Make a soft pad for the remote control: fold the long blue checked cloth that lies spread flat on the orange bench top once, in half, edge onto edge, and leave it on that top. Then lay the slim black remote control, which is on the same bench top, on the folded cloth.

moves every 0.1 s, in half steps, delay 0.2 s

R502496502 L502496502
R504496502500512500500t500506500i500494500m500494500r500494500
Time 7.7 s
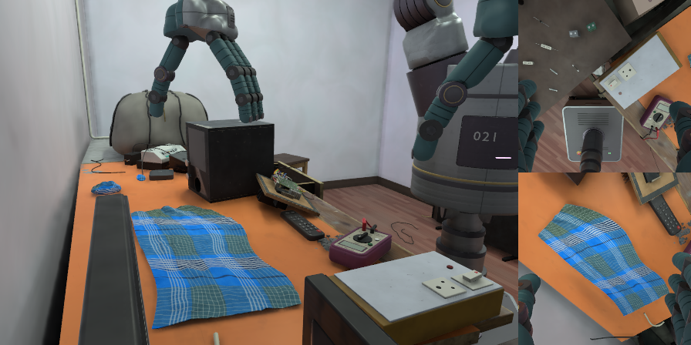C514 R468514452500600500594500467202t500381732i537616735m500616735r463616735e534364518 L588522369499600500405499532202t500620732i537383734m500383734r463383734e661371428

R504496502500532500500t500511500i500489500m500489500r500489500
R504496500500556500500t500511500i500489500m500489500r500489500
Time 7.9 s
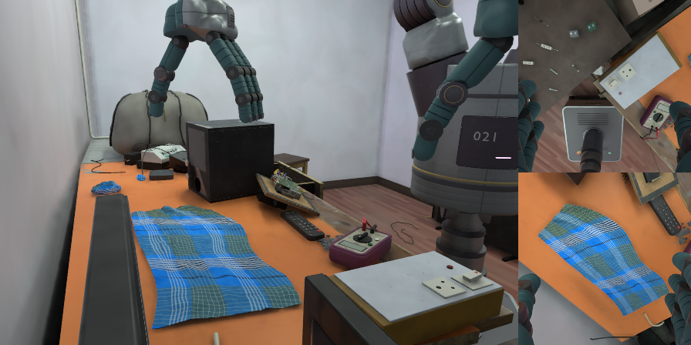C514 R468514451500600500594500467202t500381732i537616735m500616735r463616735e534364518 L588522369500600500405499532202t500620732i537383734m500383734r463383734e661371428

R504496500500576500500t500509499i500489499m500489499r500489499 L504496502
R502496502500588500500t500507499i500489499m500489499r500489499
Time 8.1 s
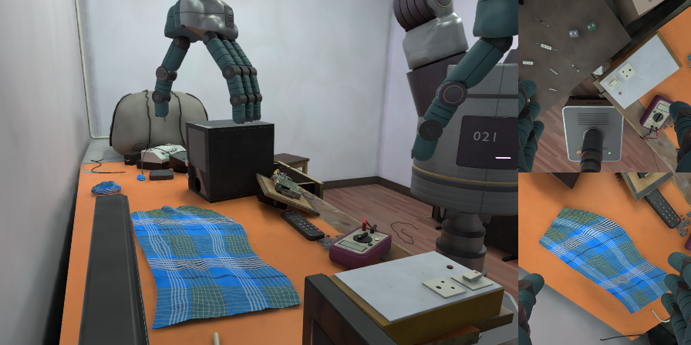C514 R469515451500600500588500453190t500389733i537607735m500607735r463607735e534364518 L588522369500600500405500532202t500620732i537383734m500383734r463383734e661372428

R502494502500590500500t500506500i500489500m500489500r500489500
R502494502502590500500t500507500i500488500m500488500r500488500
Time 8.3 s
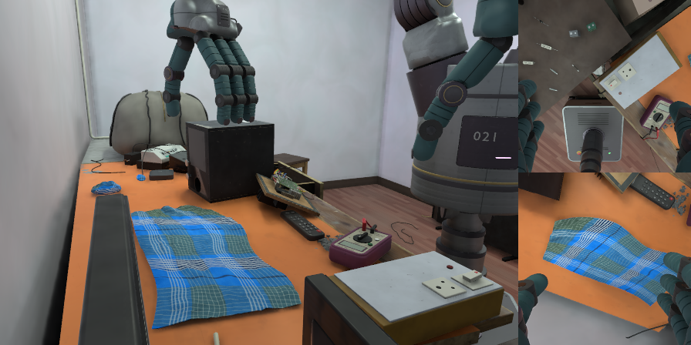C514 R469515451500600500570500429178t500394732i537601735m500601735r463601735e535364516 L588522369500600500405500532202t500620732i537383734m500383734r463383734e661372428

R502494502502588500500t500508500i500487500m500487500r500487500
R504496502502588500500t500508500i500488500m500488500r500488500
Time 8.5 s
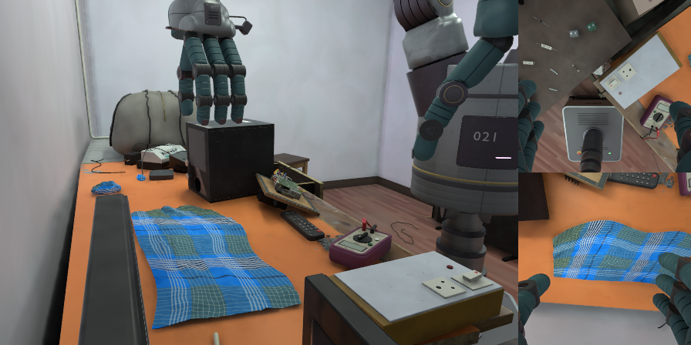C514 R468514451500600500543500410168t500398732i537594734m500594734r463594734e536363514 L588522369500600500405500532202t500620732i537383734m500383734r463383734e661371428

R504496502500588502500t500509499i500488500m500488500r500488500
R504496502500588502500t500509499i500487500m500487500r500487500
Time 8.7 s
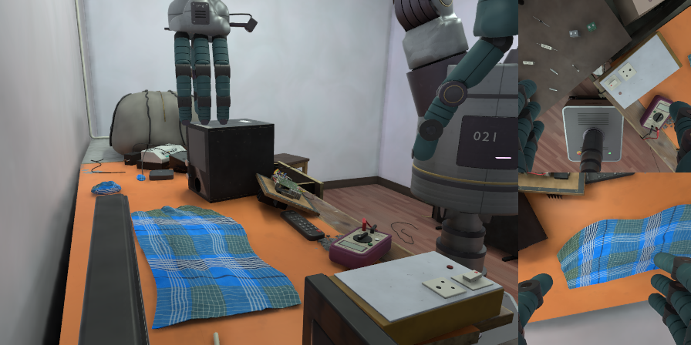C514 R468514452500600500511500401155t500403732i537585734m500585734r463585734e538362512 L588522369500600500405500532202t500620732i537383734m500383734r463383734e661371428

R504494502500588500500t500510500i500488500m500488500r500488500
R502496502500590500500t500510500i500488500m500488500r500488500
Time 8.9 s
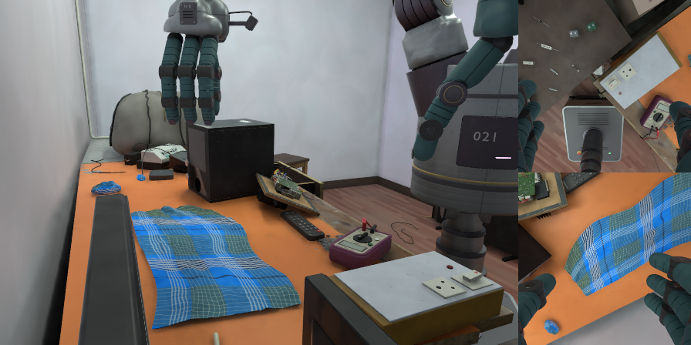C514 R468515451500600500478500402143t500408732i537578734m500578734r463578734e539361509 L588522369500600500405500532202t500620732i537383734m500383734r463383734e661371428

R502496500500588500500t500511500i500488500m500488500r500488500
R500498502500570500500t500512500i500488500m500488500r500488500
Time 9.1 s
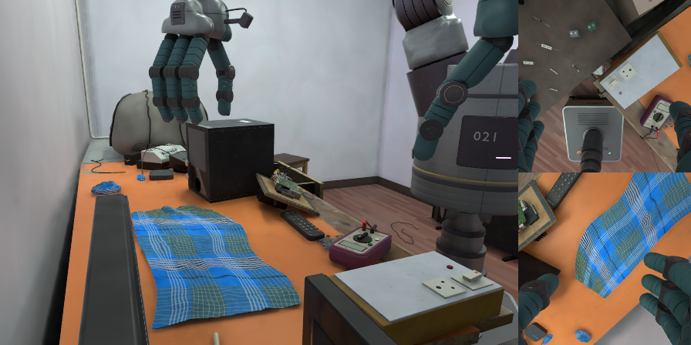C514 R469514451500600500448500415130t500413732i537571734m500571734r463571734e541361507 L588522369500600500405500532202t500620732i537383734m500383734r463383734e661371428

R494502506500540500500t500512500i500488500m500488500r500488500
R487508515500522500500t500512500i500488500m500488500r500488500
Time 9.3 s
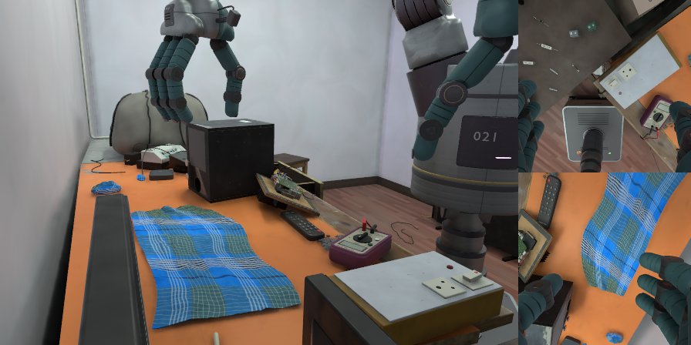C514 R468515451500600500423500436116t500419732i537563734m500563734r463563734e542361504 L588522369500600500405500532202t500620732i537383734m500383734r463383734e661371428

R479514519500522500500t500512500i500490500m500490500r500490500
R473518522500530500500t500512500i500495500m500495500r500495500
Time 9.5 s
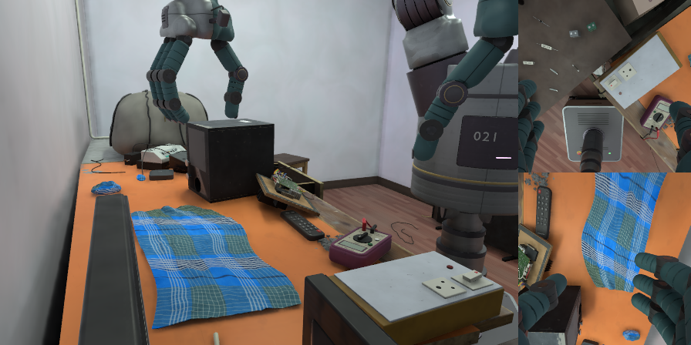C514 R467515452500600500416500446102t500426732i537556734m500556734r463556734e542361503 L588522369500600500405500532202t500620732i537383734m500383734r463383734e661371428

R471522522500534500500t500512500i500497500m500497500r500497500
R469522524500536502500t500512500i500498500
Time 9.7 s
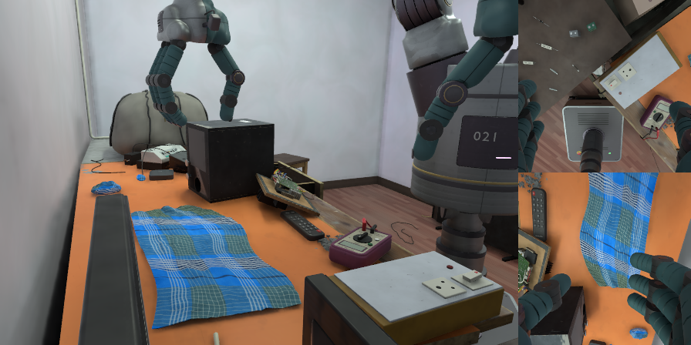C514 R465517454501600501411501453089t500433732i537550734m500550734r463550734e541362502 L588522369500600500405500532202t500620732i537383734m500383734r463383734e661371428

R469522524498536502500t500511500
R471522524498536502500t500505499i500496499m500496499r500496499
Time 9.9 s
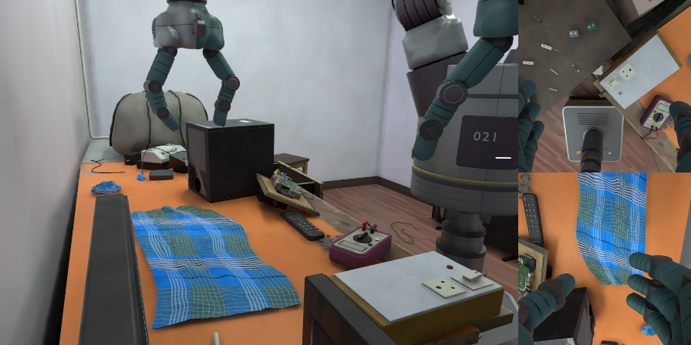C514 R461520456501600501406501465081t500440732i537549734m500549734r463549734e539365501 L588522369500600500405500532202t500620732i537383734m500383734r463383734e661371428

R471524522498536502500t500502500i500499500m500499500r500499500
R471526522500536502500t500502500i500499500m500499500r500499500
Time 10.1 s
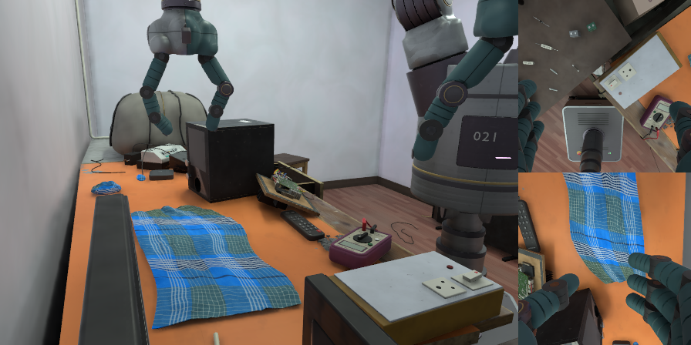C514 R458523459501600500402501478075t500446732i537548734m500549734r463549734e537367500 L588522369500600500405500532202t500620732i537383734m500383734r463383734e661371428

R471526524500536502500t500510499i500496500m500496500r500496500
R473526522500536502500t500502500i500501500m500501500r500501500
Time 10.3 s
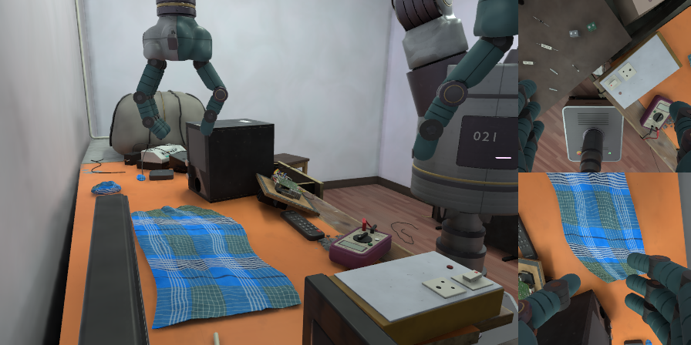C514 R455526461501600500400501492072t500447732i537547734m500547734r463547734e535370499 L588522369499600500405499532202t500620732i537383734m500383734r463383734e661371428

R473526522500536502500
R473526522500536502500
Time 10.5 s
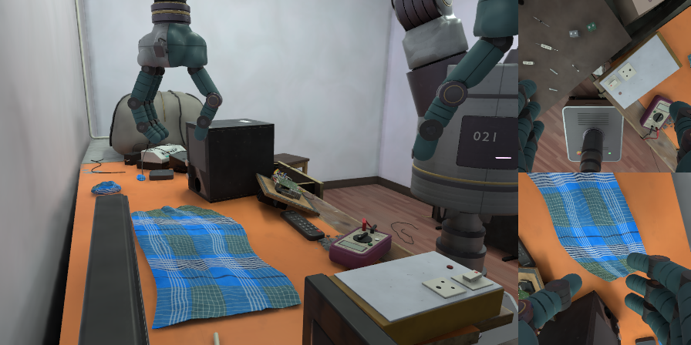C514 R452529463501600500400501505066t500451731i537545734m500545734r463545734e533373498 L588522369499600500405499532202t500620732i537383734m500383734r463383734e661371428

R473528522500536504500
R475528522498536504500
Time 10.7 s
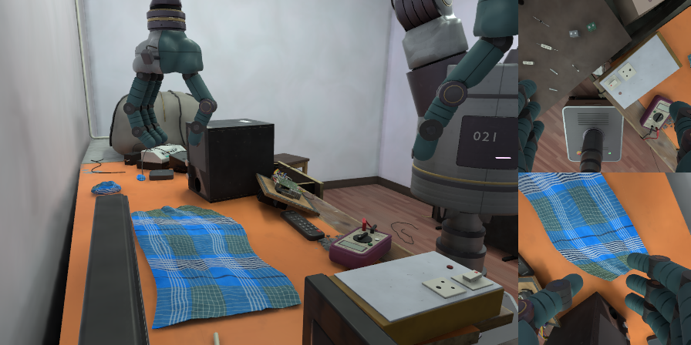C514 R448532465502600501402502519069t500450731i537547734m500547734r463547734e532376496 L588522369499600500405499532202t500620732i537383734m500383734r463383734e661371428

R475528520498536502500
R473530520498536502500
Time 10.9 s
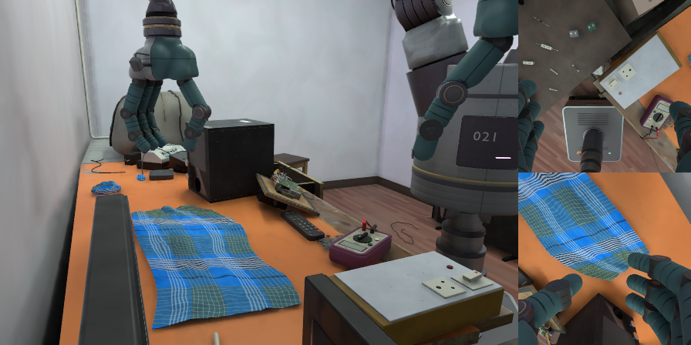C514 R445536467501600501405501532070t500450732i537548734m500548734r463548734e530380495 L588522369500600500405499532202t500620732i537383734m500383734r463383734e661371428

R475532520500536502500
R477532519500534502500
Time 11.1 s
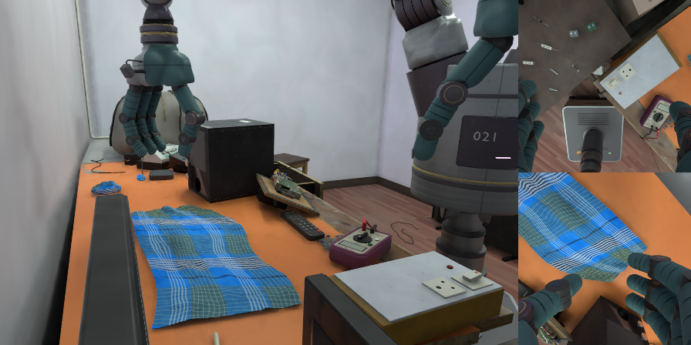C514 R442539469501600500410501544070t500449732i537548734m500548734r463548734e528383495 L588522369499600500405499532202t500620732i537383734m500383734r463383734e661371428

R477530519500536502500
R475530522498536502500
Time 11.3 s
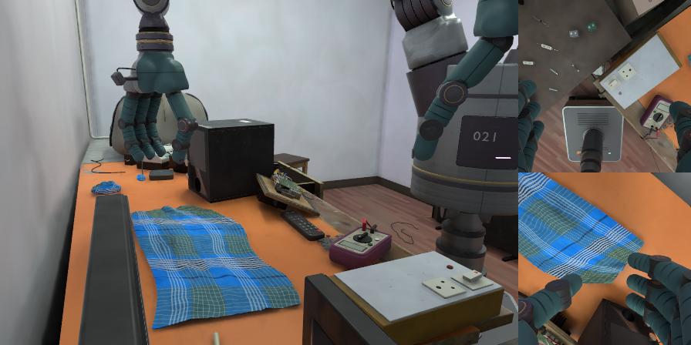C514 R440543471502600500417501556070t500449732i537548734m500548734r463548734e526387494 L588522369499600500405499532202t500620732i537383734m500383734r463383734e661371428

R477532519498536502500
R477534517498536502500
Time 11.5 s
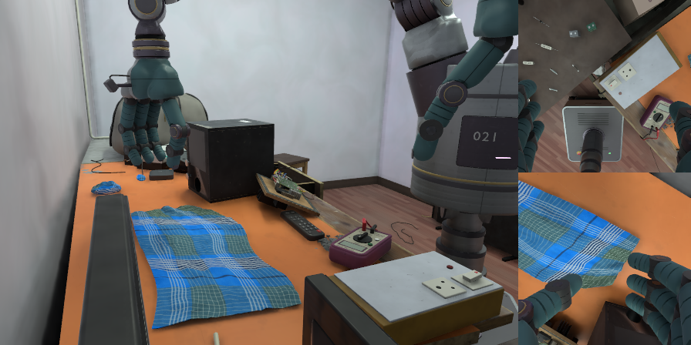C514 R437547473502600500425501566070t500449732i537548734m500548734r463548734e524391493 L588522369499600500405499532202t500620732i537383734m500383734r463383734e661371428

R479534517500536502500
R481532519500534502500
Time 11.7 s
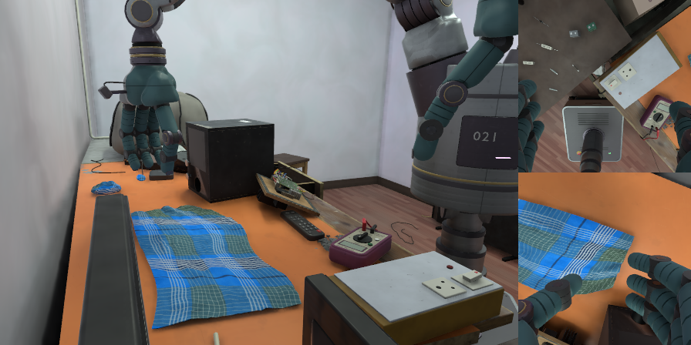C514 R434551475502600499435502576070t500449732i537548734m500548734r463548734e522395493 L588522369499600500405499532202t500620732i537383734m500383734r463383734e661371428

R483530515500532504500
R487524511498526504500
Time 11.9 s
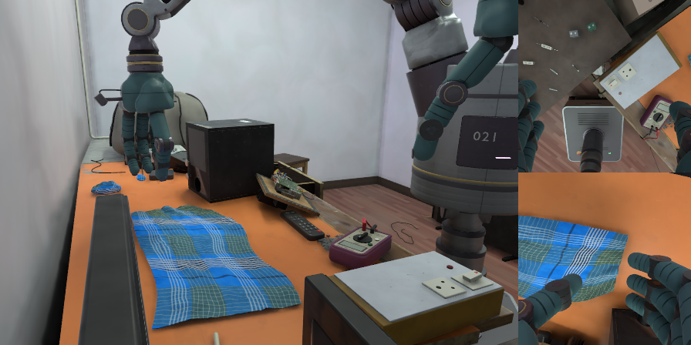C514 R432555477502600500445502584070t500449732i537548734m500548734r463548734e520400492 L588522369499600500405499532202t500620732i537383734m500383734r463383734e661371428

R491514509498518502500
R495506508500510502500
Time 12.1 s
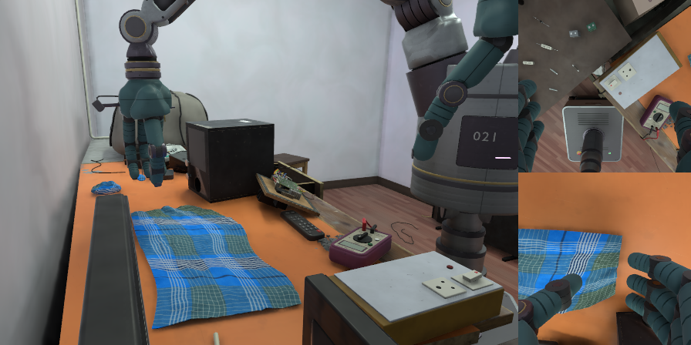C514 R430558478502600499455501589070t500449732i537548734m500548734r463548734e519404491 L588522369500600500405499532202t500620732i537383734m500383734r463383734e661371428

hold
hold
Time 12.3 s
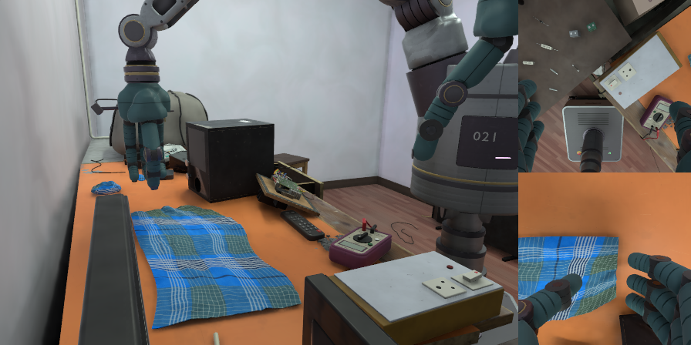C514 R429560479502600499461502592070t500449732i537548734m500548734r463548734e518406492 L588522369500600500405500532202t500620732i537383734m500383734r463383734e661371428

hold
hold
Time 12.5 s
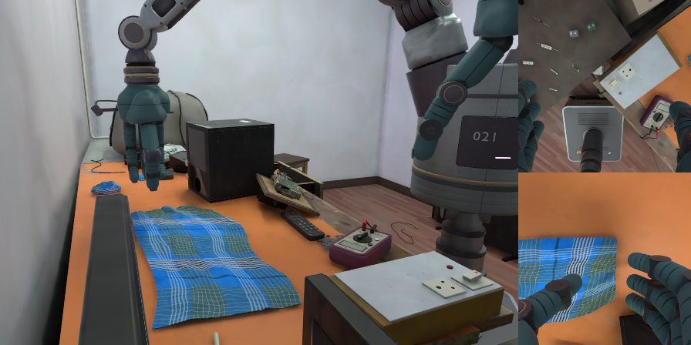C514 R428560479501600499461501592070t500449732i537548734m500548734r463548734e517407491 L588522369500600500405500532202t500620732i537383734m500383734r463383734e661371428

hold
hold
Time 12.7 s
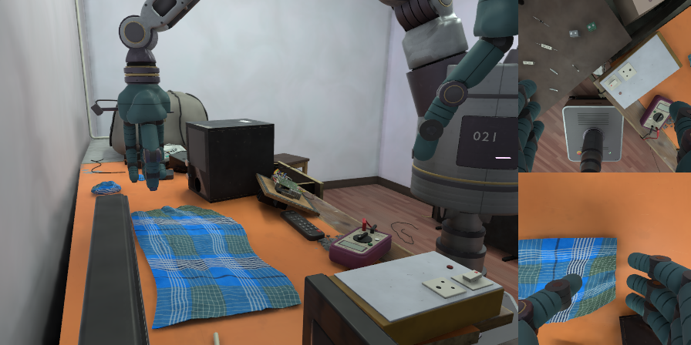C514 R428560479501600499461501592070t500449732i537548734m500548734r463548734e518406491 L588522369500600500405500532202t500620732i537383734m500383734r463383734e661371428

R504492502
R506490502
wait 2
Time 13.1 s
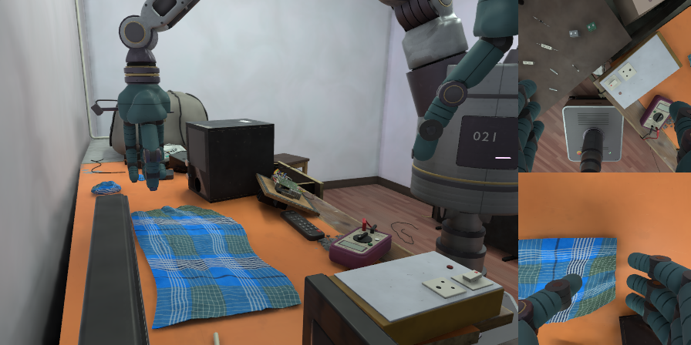C514 R428560479501600499461501592070t500449732i537548734m500548734r463548734e518406491 L588522369500600500405500532202t500620732i537383734m500383734r463383734e661371428

hold
R510510501
